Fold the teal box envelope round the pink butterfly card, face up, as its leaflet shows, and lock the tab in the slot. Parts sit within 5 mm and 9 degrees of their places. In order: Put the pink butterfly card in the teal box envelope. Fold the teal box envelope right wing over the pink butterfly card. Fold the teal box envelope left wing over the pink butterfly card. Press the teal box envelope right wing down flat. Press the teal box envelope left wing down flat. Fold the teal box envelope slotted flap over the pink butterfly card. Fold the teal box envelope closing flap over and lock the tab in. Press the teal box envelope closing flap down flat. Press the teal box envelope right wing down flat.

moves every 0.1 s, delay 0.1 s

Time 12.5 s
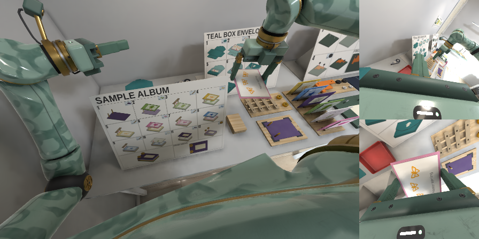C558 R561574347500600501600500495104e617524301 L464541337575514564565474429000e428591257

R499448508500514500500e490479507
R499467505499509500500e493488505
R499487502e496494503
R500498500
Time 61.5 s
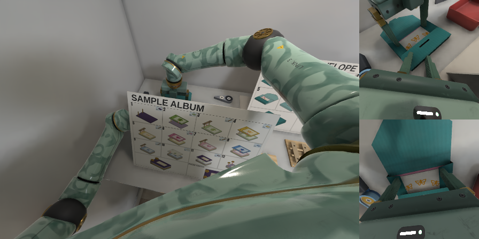C558 R492627360500600501599501485103e551543331 L478625340561557555550526418033e425601240

hold
hold
R499510500
hold
hold
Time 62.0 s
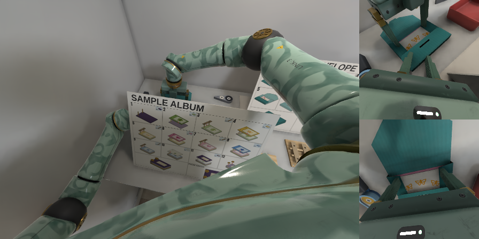C558 R492627360500600500599500485103e550543331 L479625340561557555550526418033e425600241

hold
R498508499 L500503503
R498506499
R499505498 L500503503
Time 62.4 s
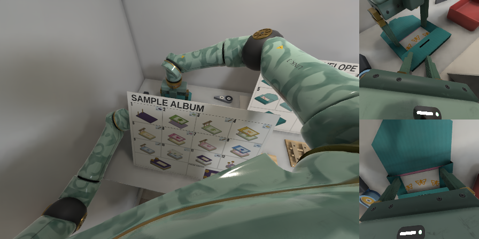C558 R492627360500600500599500485103e550543330 L479625341561557555550526418033e425600241

hold
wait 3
R500505499 L500503501
L500504500
L500508499
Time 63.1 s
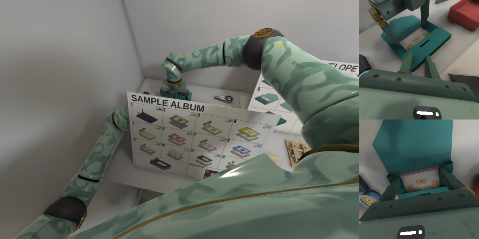C558 R492627360499600501599501485103e551542330 L479625341561557555550526417033e425600241

R501503500 L500512498
R501493500
R501483502500498499486
R501484511505493500500
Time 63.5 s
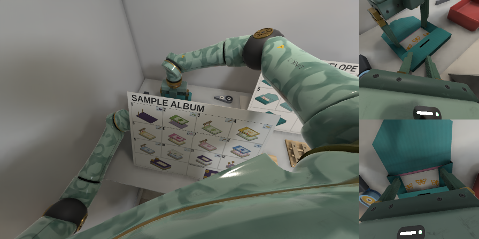C558 R493626360500600500599500485104e551542330 L479625341561556556550527418033e426601240

R502493518509488501486
R503500522511485501500
R503501523512485501486
R503501523512484502500
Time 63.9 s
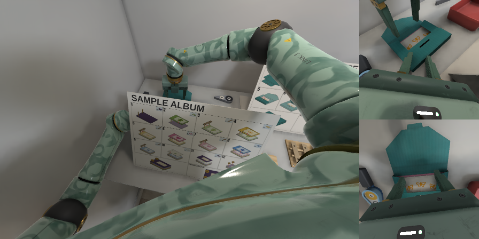C558 R493622366498599511600502500075e553538331 L479625341561555557551528418033e426601240

R502500523512484502486
R502500523512485502500
R502500523512485501486
R503501523512485501500
